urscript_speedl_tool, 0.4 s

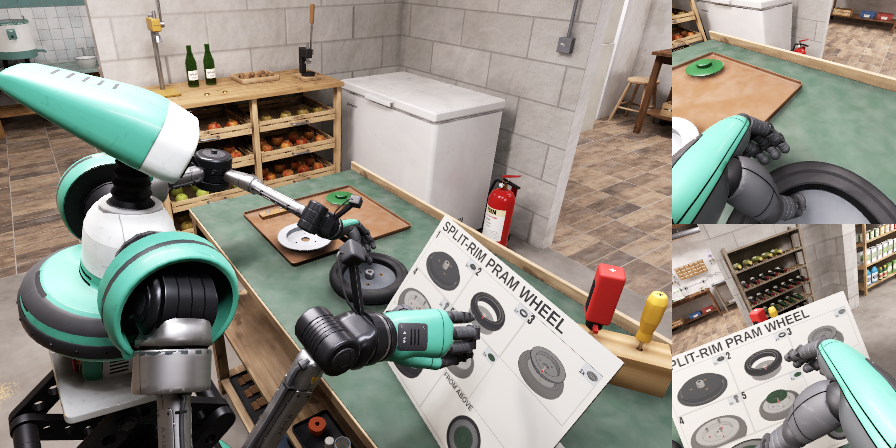R 138 465 554, 23 56 80, 97 -9 -22, 96, tips 15 -12 123, 21 106 124, 4 106 125, -13 107 122, -28 104 102. L 88 667 1058, 58 81 -8, -14 0 -99, 50, tips 15 -14 125, 21 -79 125, 4 -79 125, -12 -80 122, -28 -94 107. Base. Camera 1523, 0 48 88, 100 0 0

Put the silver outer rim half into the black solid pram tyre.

speedl(in_tool([0.000, 0.000, 0.000, 0.00, 0.00, 0.00]), a=5) # right
rq_move(0) # right
set_thumb([0.000, 0.000, 0.000]) # right
set_index([0.000, 0.000, 0.000]) # right
set_middle([0.000, 0.000, 0.000]) # right
set_ring([0.000, 0.000, 0.000]) # right
set_little([0.000, 0.000, 0.000]) # right
speedl(in_tool([0.027, 0.000, -0.040, 0.00, 0.00, 0.00]), a=5) # left
rq_move(121) # left
set_thumb([0.000, 0.000, 0.000]) # left
set_index([0.000, 0.000, 0.000]) # left
set_middle([0.000, 0.000, 0.000]) # left
set_ring([0.000, 0.000, 0.000]) # left
set_little([-0.001, 0.014, 0.004]) # left
set_base([0.000, 0.000, 0.000])
